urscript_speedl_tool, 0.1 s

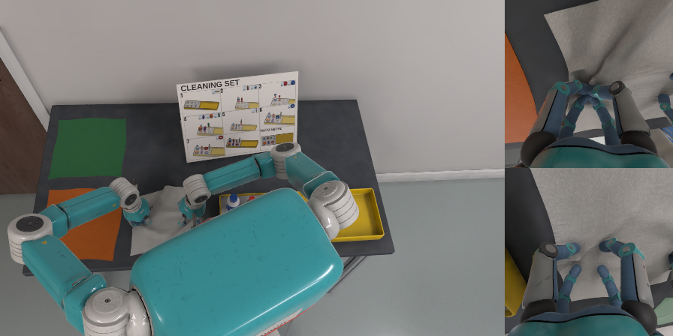R -107 1352 550, -14 99 -2, -78 -10 62, 41, tips 0 -26 122, 29 0 123, 0 28 123, -26 0 123. L -260 1355 538, 14 99 1, 63 -9 77, 0, tips 0 6 118, 8 0 119, 0 -6 118, -4 0 117. Base. Camera 2167, 7 87 48, 100 -8 0

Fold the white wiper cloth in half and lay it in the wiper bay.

speedl(in_tool([-0.008, -0.004, -0.001, 0.00, 0.00, 0.00]), a=5) # right
rq_move(237) # right
set_thumb([0.000, 0.079, -0.035]) # right
set_index([-0.105, 0.000, -0.058]) # right
set_middle([0.000, -0.106, -0.058]) # right
set_ring([0.109, 0.000, -0.060]) # right
speedl(in_tool([0.000, 0.000, 0.000, 0.00, 0.00, 0.00]), a=5) # left
rq_move(255) # left
set_thumb([0.000, 0.000, 0.000]) # left
set_index([0.000, 0.000, 0.000]) # left
set_middle([0.000, 0.000, 0.000]) # left
set_ring([0.000, 0.000, 0.000]) # left
set_base([0.000, 0.000, 0.00])
